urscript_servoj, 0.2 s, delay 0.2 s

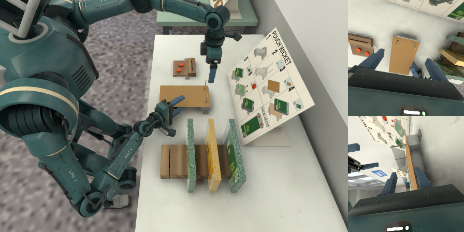R joints 5 27 -44 115 -22 -21 129, 461 -19 62, 82 56 -11, -4 -14 -99, 50. L joints 102 3 -101 49 107 -90 35, 581 24 196, 0 -1 -100, -17 -99 1, 110. Torso joints 381. Base. Camera 340 -590 762, 9 59 -80, 99 -16 -1
servoj([0.0902, 0.4748, -0.7626, 2.0158, -0.3779, -0.3745, 2.2533]) # right
rq_move(140) # right
servoj([1.7859, 0.0483, -1.7707, 0.8544, 1.8601, -1.5649, 0.6126]) # left
rq_move(0) # left
set_torso([0.381])
set_base([0.000, 0.000, 0.0000])

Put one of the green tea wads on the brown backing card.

servoj([0.0894, 0.7884, -0.7749, 2.1959, -0.3261, -0.2990, 2.2441]) # right
rq_move(148) # right
servoj([1.7856, 0.0479, -1.7708, 0.8534, 1.8601, -1.5652, 0.6120]) # left
